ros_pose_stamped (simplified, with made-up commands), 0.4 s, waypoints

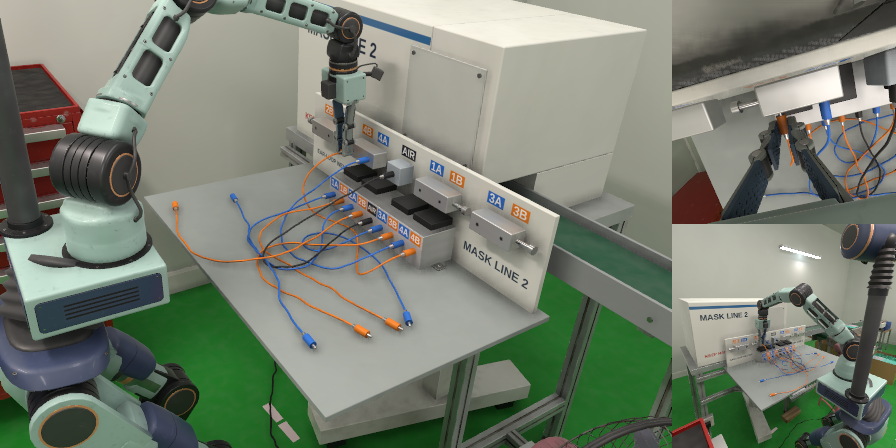R 619 159 156, 8 0 -100, 2 -100 0, 12. Base. Camera -151 -991 696, 48 73 -48, 85 -53 5
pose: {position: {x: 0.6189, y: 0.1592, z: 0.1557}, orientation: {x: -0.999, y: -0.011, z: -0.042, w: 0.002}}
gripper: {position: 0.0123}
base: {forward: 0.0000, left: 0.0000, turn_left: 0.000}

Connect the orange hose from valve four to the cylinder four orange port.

pose: {position: {x: 0.6450, y: 0.1596, z: 0.1587}, orientation: {x: -0.998, y: -0.011, z: -0.065, w: 0.003}}
gripper: {position: 0.0004}
base: {forward: -0.0004, left: 0.0000, turn_left: 0.000}
